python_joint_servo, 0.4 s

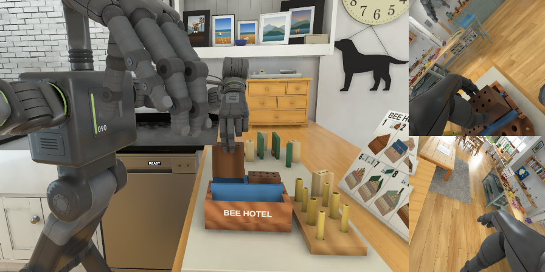R joints 118 71 -82 95 -100 94 -146, 457 -438 365, 0 0 -100, 97 -24 0, 96, tips 15 -12 123, 21 106 124, 4 106 125, -13 107 122, -28 104 102. L joints 79 34 -62 106 93 -76 -13, 418 33 212, 3 -1 -100, -15 99 -1, 42, tips 19 -20 126, 21 -78 127, 3 -77 128, -10 -40 66, -22 -39 60. Torso joints 374. Base. Camera 595 -672 404, -32 92 -23, 95 32 -2
right.servo_j([2.056, 1.242, -1.430, 1.652, -1.752, 1.632, -2.550])
right.gripper.move(0.096)
right.move_thumb(0.015, -0.012, 0.123)
right.move_index(0.021, 0.106, 0.124)
right.move_middle(0.004, 0.106, 0.125)
right.move_ring(-0.013, 0.107, 0.122)
right.move_little(-0.028, 0.104, 0.102)
left.servo_j([1.375, 0.596, -1.076, 1.842, 1.626, -1.332, -0.226])
left.gripper.move(0.042)
left.move_thumb(0.019, -0.020, 0.126)
left.move_index(0.021, -0.078, 0.127)
left.move_middle(0.003, -0.077, 0.128)
left.move_ring(-0.010, -0.040, 0.066)
left.move_little(-0.022, -0.039, 0.060)
torso.move(0.374)
base.move(0.000, 0.000, 0.000)

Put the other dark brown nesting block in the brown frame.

left.servo_j([1.352, 0.602, -1.084, 1.852, 1.609, -1.315, -0.231])
left.gripper.move(0.027)
left.move_thumb(0.019, -0.054, 0.117)
left.move_index(0.020, -0.062, 0.124)
left.move_middle(0.004, -0.062, 0.124)
left.move_ring(-0.010, -0.041, 0.066)
